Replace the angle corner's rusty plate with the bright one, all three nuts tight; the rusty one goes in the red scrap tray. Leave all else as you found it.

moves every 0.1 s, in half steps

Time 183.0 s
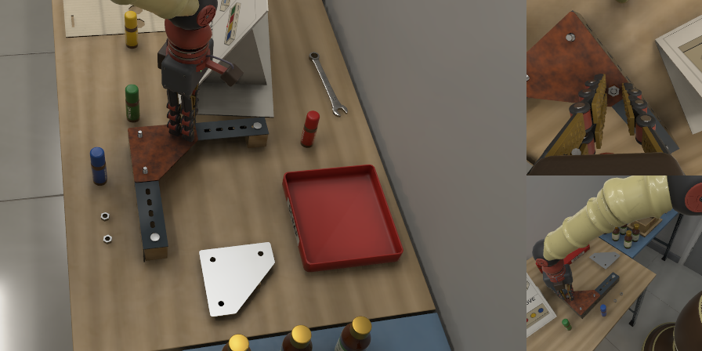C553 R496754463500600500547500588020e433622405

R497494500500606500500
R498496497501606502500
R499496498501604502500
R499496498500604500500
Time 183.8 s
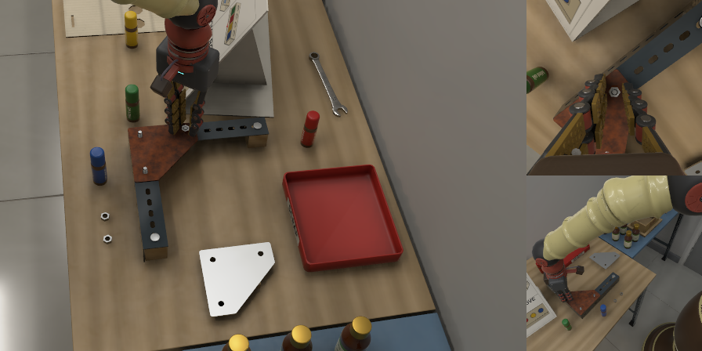C553 R496754463500600500587500450020e433621405

R499496498500604500500
R497496500501604502500
R497496500501604502500
R498496497500604500500
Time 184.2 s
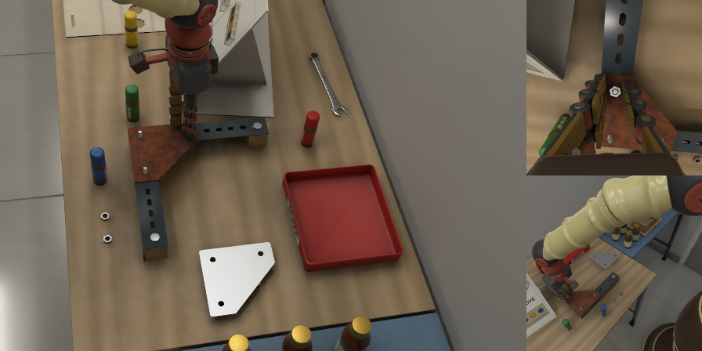C553 R496754463500600500525500403020e433622405

R498496497500606500500
R497496500501606502500
R497496500501604502500
R499496498500604500500
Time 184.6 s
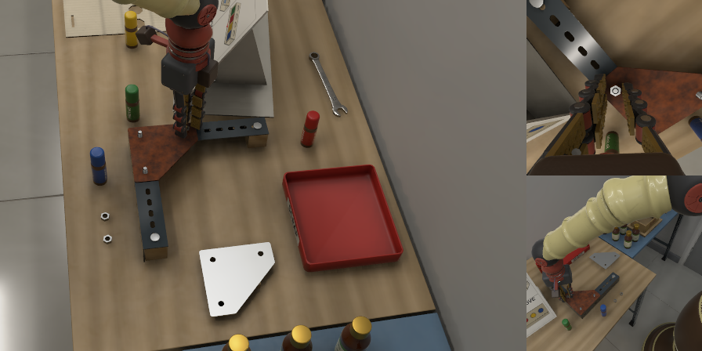C553 R496754463500600500448500414020e433622405

R498496497500604500500
R496496498502604499500
R496496498502606499500
R499496498501600502480
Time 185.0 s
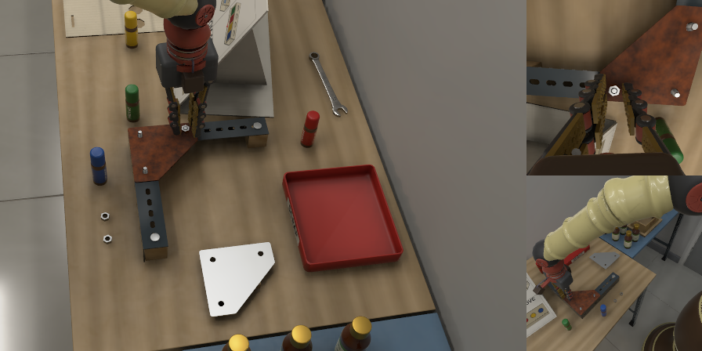C553 R496754463501600500405501468020e432621405

R499496498501566502500
R499496498500530500500
hold
R497496500500502500500
